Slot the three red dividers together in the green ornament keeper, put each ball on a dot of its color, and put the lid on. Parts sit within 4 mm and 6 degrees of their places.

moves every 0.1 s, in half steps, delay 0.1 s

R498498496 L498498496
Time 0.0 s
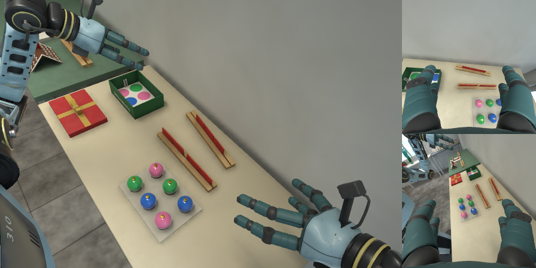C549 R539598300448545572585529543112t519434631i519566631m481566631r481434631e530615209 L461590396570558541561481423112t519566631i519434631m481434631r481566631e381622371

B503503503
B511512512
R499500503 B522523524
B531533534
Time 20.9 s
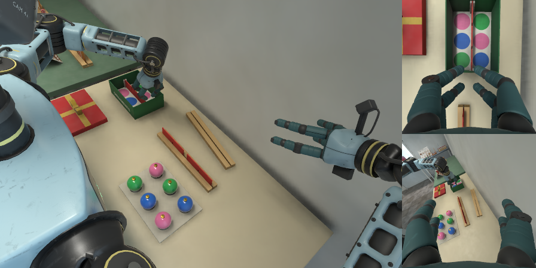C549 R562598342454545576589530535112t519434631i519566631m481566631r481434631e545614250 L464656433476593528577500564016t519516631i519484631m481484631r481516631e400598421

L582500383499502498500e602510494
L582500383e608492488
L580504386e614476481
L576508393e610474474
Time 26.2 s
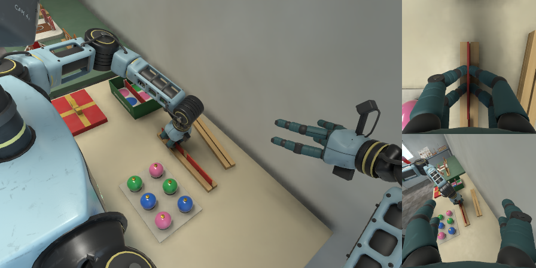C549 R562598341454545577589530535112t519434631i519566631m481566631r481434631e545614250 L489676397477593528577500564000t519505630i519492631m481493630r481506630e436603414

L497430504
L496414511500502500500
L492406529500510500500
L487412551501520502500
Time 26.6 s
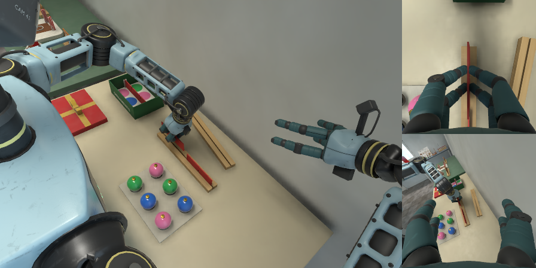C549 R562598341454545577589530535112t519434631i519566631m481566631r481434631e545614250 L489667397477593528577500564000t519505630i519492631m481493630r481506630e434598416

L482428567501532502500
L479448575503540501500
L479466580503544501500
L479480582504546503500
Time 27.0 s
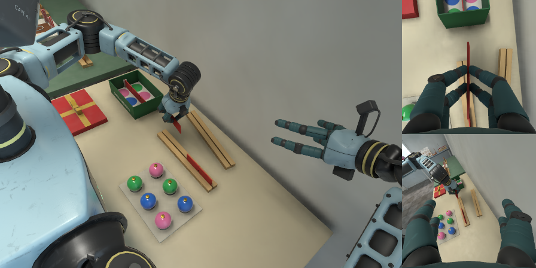C549 R562598341454545577589530535112t519434631i519566631m481566631r481434631e545614250 L487654407482593531586500551000t519505630i519492631m481493630r481506630e426592419

L479490584504548503500
L477494583503548501500
L474496582503548501500
L472498583504548500500
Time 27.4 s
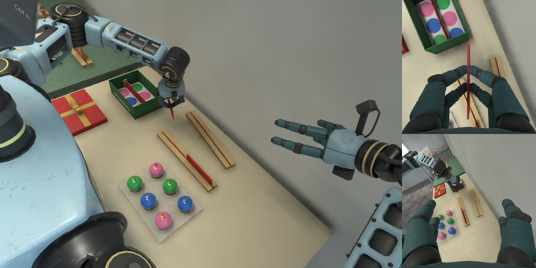C549 R562598341454545577589530535112t519434631i519566631m481566631r481434631e545614250 L484651422490593536597500525000t519505630i519492631m481493630r481506630e416589422

R497498499 L469498580504548500500
L463498579504548498500
L458498577502548499500
L452500573504548498500e420494487
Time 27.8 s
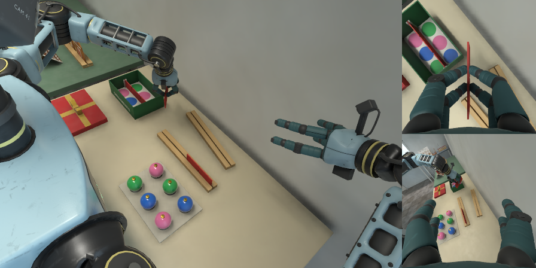C549 R562598341454545577589530535112t519434631i519566631m481566631r481434631e545614251 L480651436501592539600500496000t519505630i519492631m481493630r481506630e403589422

L445500568504548498500e419498485
L437498563504548498500
L432498556504546500500t500487494i500522487m500520488r500481490
L427498550504546498500
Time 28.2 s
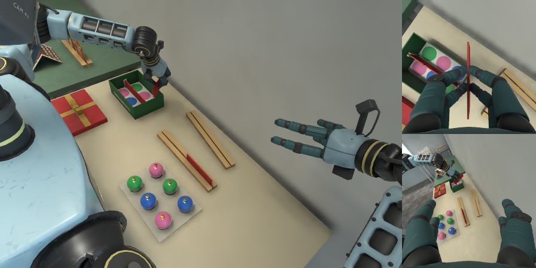C549 R562598342454545577589530535112t519434631i519566631m481566631r481434631e545614250 L471651449513591538595500468000t519505630i519492631m481493630r481506630e388589420

L420500542502548499500
L418500537502548499500
L416502533504548498500
L415506531504546498500
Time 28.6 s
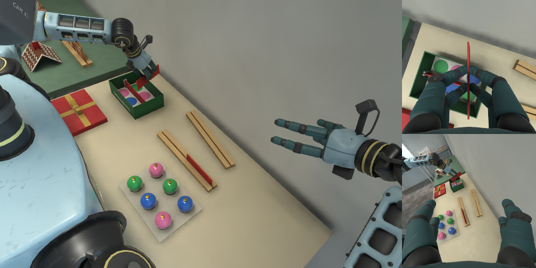C549 R562598342454545577589530535112t519434631i519566631m481566631r481434631e545614251 L460651456523591535584499446000t519505631i519492631m481493630r481507630e373590414

L417512530502538499500
L424518527502528499500
L443526520500516500500
L462528510501508502500
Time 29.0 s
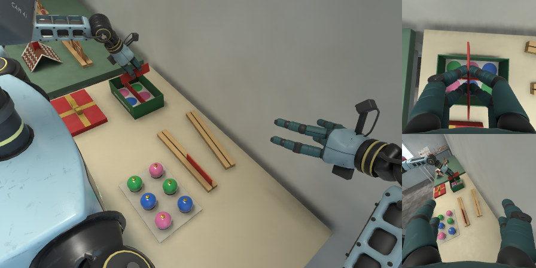C549 R562598342454545577589530535112t519434631i519566631m481566631r481434631e545614251 L445653463533590529567499426000t519505631i519492631m481493630r481507630e363591406

L480520505
hold
hold
hold
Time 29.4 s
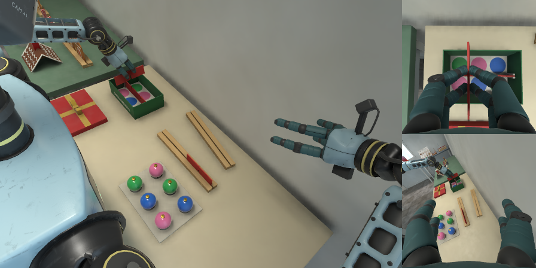C549 R562598342454545576589530535112t519434631i519566631m481566631r481434631e545614251 L440657465533590528564500423000t519505631i519492631m481493630r481507630e361591405

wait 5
L502498495
hold
hold
hold
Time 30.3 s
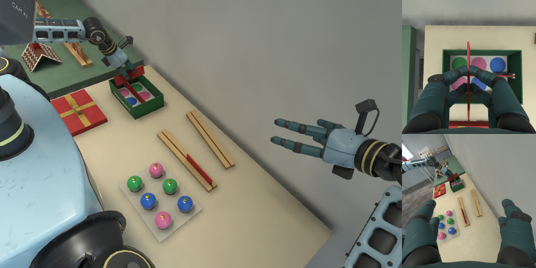C549 R562598342454546577589530535112t519434631i519566631m481566631r481434631e545614251 L440657464533590528564500423000t519505631i519492631m481493630r481507630e361591405

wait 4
L499500498502502499500
L501506497505502502500
L502510499508502503500
L502512499508502503500
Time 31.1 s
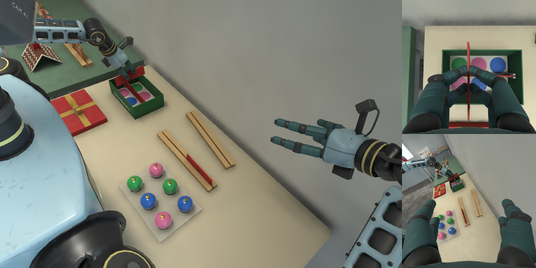C549 R562598342454546577589530535112t519434631i519566631m481566631r481434631e545614251 L440658464533590529563502423000t519505631i519492631m481493630r481507630e361591405

L501512497
L499512498
L498512496
L496510497
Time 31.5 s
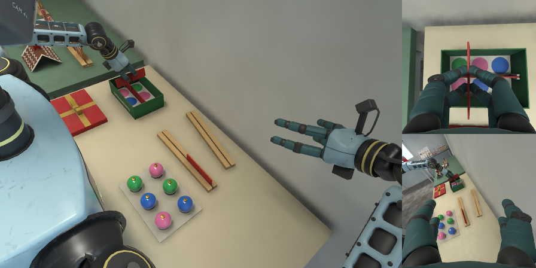C549 R562598342454545577589530535112t519434631i519566631m481566631r481434631e545614251 L441660464532589531563504422000t519505631i519492631m481493630r481507630e361591405

L496510496
L496508496
L496508496
L498508496501500502500
